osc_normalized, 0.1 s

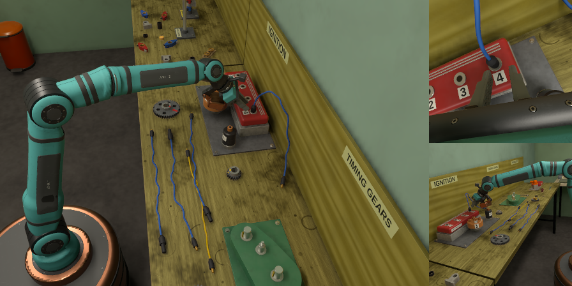R 875 239 980, 66 -5 -75, -16 -98 -8, 28. Camera 513 -836 1884, 16 69 -71, 98 -19 3

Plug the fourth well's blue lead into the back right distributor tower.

[-0.033, -0.038, 0.022, 0.043, 0.016, -0.108, 0.49]
